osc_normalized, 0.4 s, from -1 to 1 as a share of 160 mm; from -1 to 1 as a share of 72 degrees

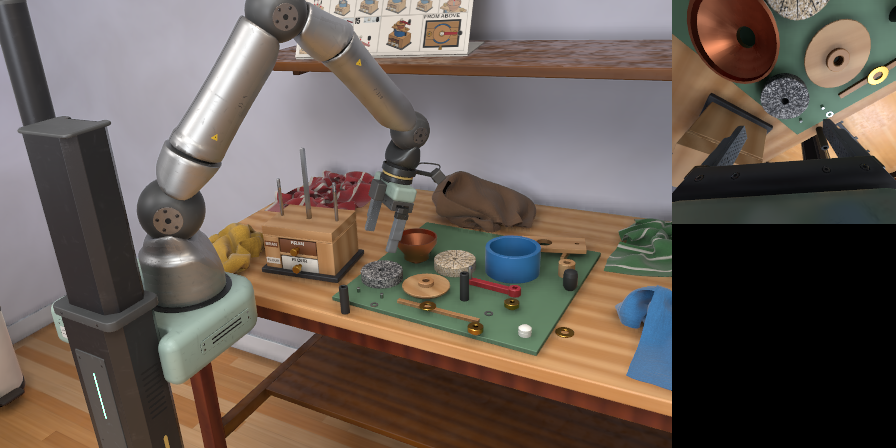R 373 -227 109, -23 22 -95, -63 -78 -3, 103. Base. Camera -669 -827 649, 76 52 -39, 53 -84 -8

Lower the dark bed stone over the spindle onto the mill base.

[-0.002, -0.011, -0.277, 0.017, 0.043, -0.065, -0.88, 0.000, 0.000, 0.000]
